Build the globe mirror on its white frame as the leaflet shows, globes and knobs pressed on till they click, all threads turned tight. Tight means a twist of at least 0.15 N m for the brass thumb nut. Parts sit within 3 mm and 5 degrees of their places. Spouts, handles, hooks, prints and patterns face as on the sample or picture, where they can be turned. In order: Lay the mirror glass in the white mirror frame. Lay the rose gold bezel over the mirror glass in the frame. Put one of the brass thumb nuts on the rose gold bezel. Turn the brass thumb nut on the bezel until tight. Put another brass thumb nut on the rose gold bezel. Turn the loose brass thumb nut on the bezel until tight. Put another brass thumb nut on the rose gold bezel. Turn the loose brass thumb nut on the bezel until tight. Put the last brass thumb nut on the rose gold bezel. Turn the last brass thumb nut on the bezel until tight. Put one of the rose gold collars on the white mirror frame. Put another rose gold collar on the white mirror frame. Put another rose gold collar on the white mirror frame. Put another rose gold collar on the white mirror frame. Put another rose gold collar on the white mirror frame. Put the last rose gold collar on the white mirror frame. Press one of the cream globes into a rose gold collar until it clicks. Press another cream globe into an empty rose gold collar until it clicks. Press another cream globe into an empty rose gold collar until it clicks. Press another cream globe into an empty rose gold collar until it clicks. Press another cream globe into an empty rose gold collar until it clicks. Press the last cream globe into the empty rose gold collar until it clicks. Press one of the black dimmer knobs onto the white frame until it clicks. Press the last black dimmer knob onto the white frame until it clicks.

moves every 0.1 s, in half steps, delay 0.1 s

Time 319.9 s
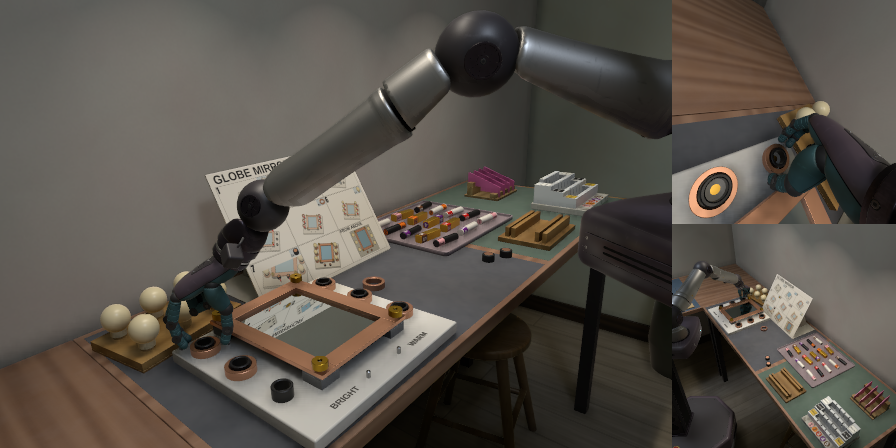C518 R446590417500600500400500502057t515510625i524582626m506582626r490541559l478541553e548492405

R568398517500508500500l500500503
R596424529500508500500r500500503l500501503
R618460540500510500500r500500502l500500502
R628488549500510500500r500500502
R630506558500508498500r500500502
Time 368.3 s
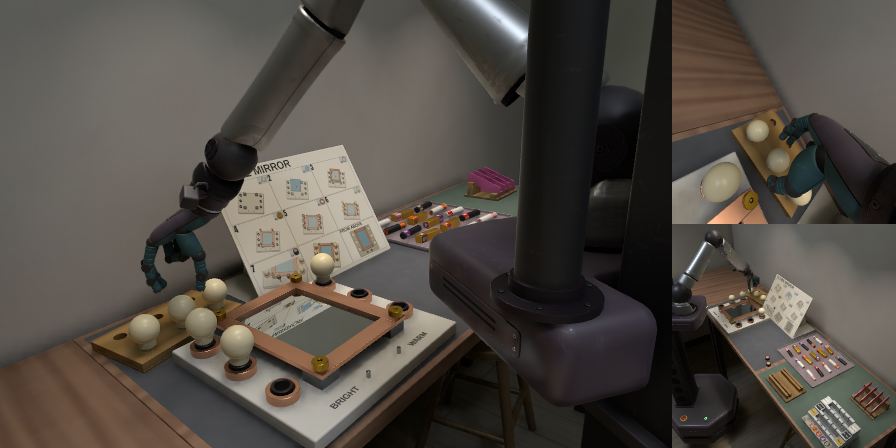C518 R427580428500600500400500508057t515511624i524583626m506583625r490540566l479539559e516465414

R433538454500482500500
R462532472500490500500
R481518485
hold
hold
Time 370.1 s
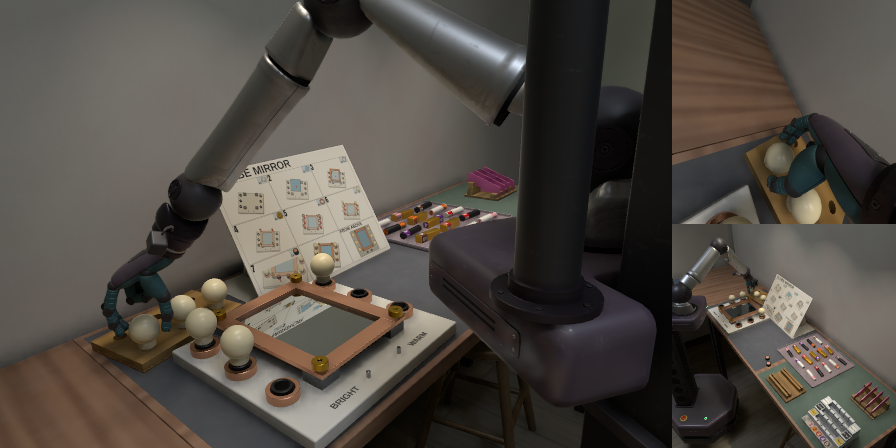C518 R419592423500600500400500502057t515511624i524583626m506583625r490540566l479539559e507477415

Rt500505500i500495500m500495500
Rt500504500i500495500m500495500
Rt500504500i500495500m500495500
R502500499t500504500i500494500m500495500
Rt500499500i500497500m501500500
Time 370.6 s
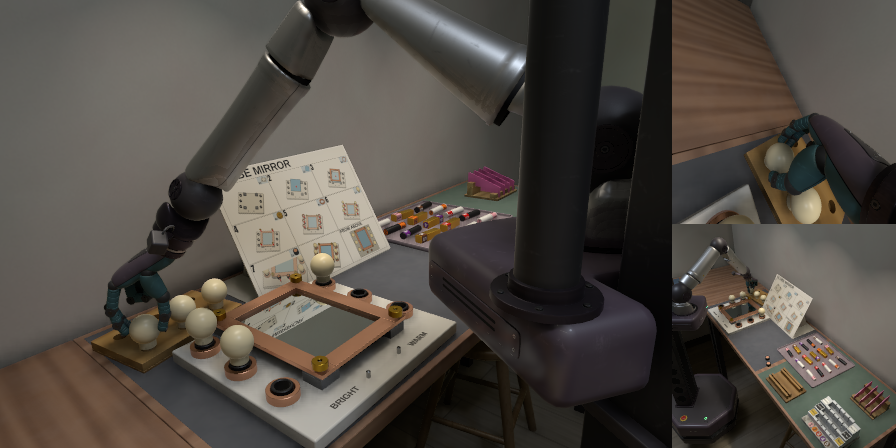C518 R419592423500600500400500502042t515517625i524574626m506574626r490540566l479539559e507476415

R502500499t500507499i500497499m500497499r500500499
Rt501516497i499494498m500493497r500500497l500500498
R502498499t502522495i499491498m500490497
R502488499r500500497l501500497
R502478499i499489498m500490497r500500497
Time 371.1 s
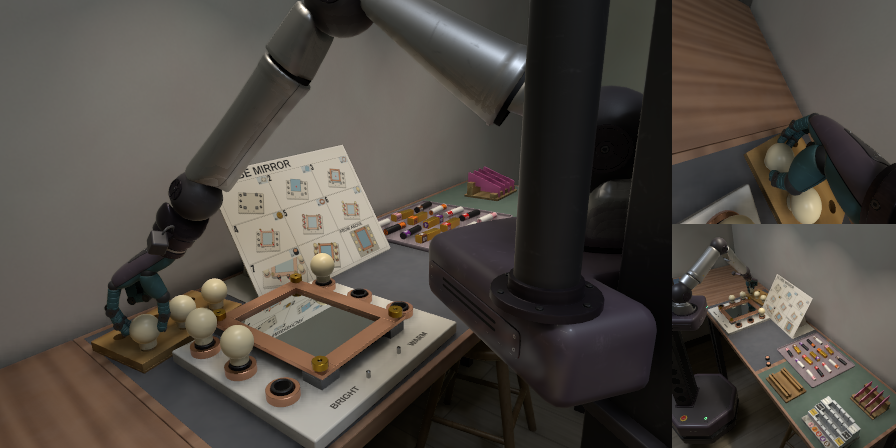C518 R420592423500600500400500502039t515519624i524573625m506574625r490540563l479539558e507476415

R502462499r500500497l501501497
R503452497r500500497
R509444482500498502500
R518442463500496500500r500501497l500500498
R530448431500490500500
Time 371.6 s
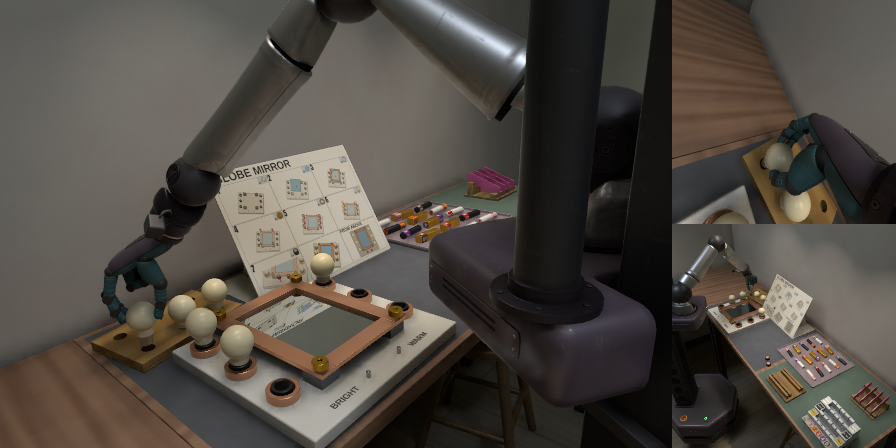C518 R420584422500600500400500501039t515519624i524573625m506574625r491540559l479540554e511470411

R543460406500486500500
R559472389500484500500r499501498l500501499
R576480389500482500500
R590484397500482500500
R602488406500480500500r500502499l500501499
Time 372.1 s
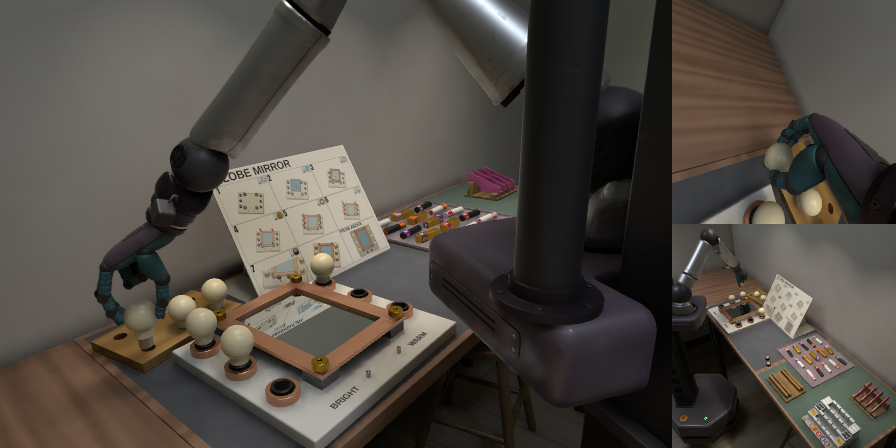C518 R430577402500600500400500491039t515519624i524573625m506574625r490542556l479541552e518459407

R613490420500482500500
R623492432500482500500
R629494448500482500500
R633496464500480498500
R634500483500480498500
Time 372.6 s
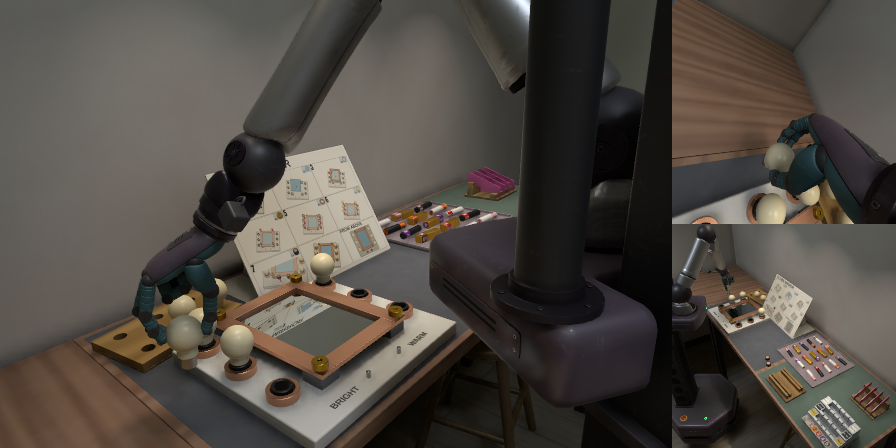C518 R457576387499600500403500477039t515519624i524573625m506574625r490543556l478542551e531452413

R632506499500482500500
R614520506498486500500
R589532506498490500500e532528576
R555528504
R527516501
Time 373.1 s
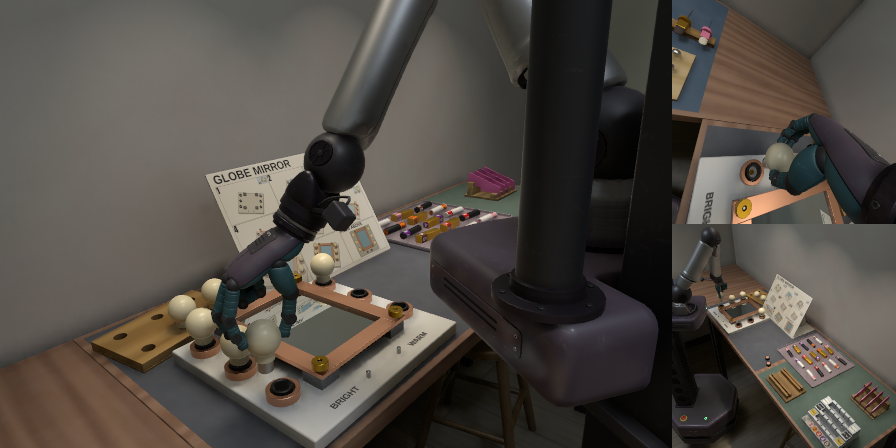C518 R479580387500600500405500468039t515519624i524573625m506574625r490543556l478542551e542454428

hold
hold
hold
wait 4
R503504497
R503508495
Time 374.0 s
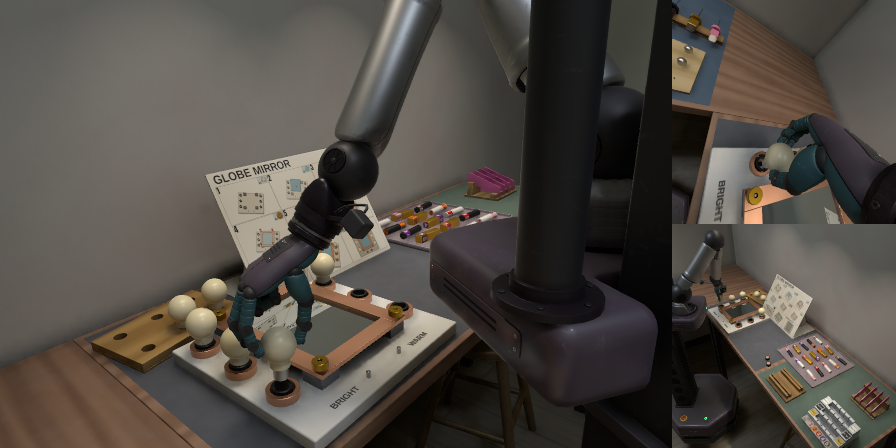C518 R479581387500600500405500467039t515519624i524573625m506574625r490543556l478542551e542455429

R503512495
R503512497
R502514499
R502514499
R502512499
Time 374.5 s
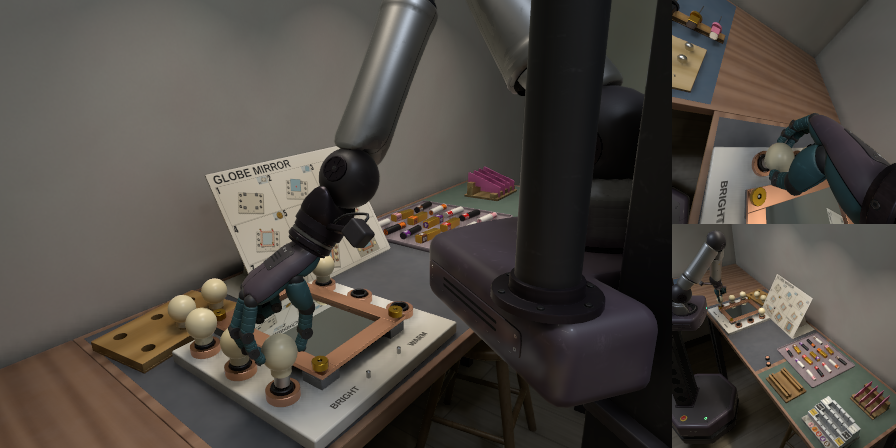C518 R480584387500600500405500467039t515519624i524573625m506574625r490543556l478542551e539457431

hold
hold
hold
hold
R502502499t504531491i498484496m499484495r500500501
R502508499t505542484i497478494m499479493
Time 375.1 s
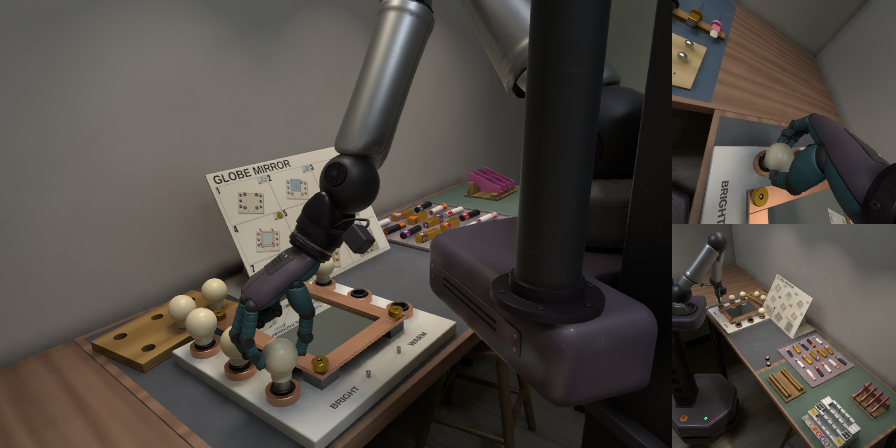C518 R480585387500600500405500467038t516519624i524573625m506573625r490543556l478542551e538458431

R502516499t505543483i497477493m499479492
R502522499t505544482i498476493m500478492r499500500
R502524499i498476493
R500526498r500500499
R502532499
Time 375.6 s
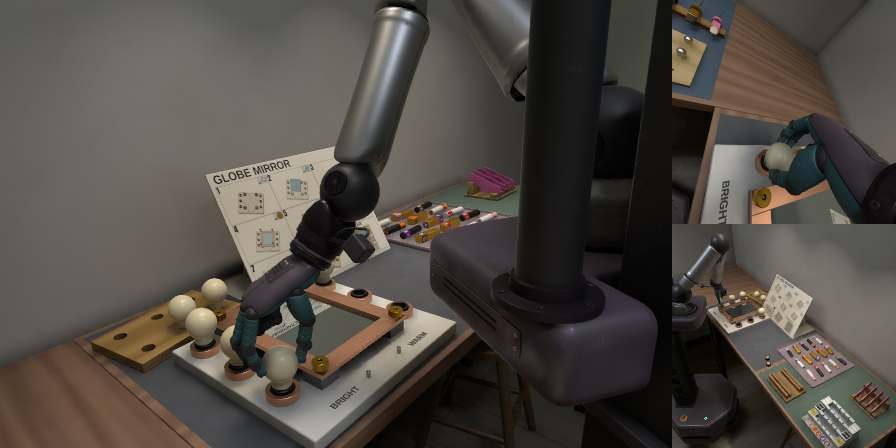C518 R479587387500600500405500467038t516520624i525572625m507573625r490543556l478542551e536461433

R502538499
R502538499
hold
hold
hold
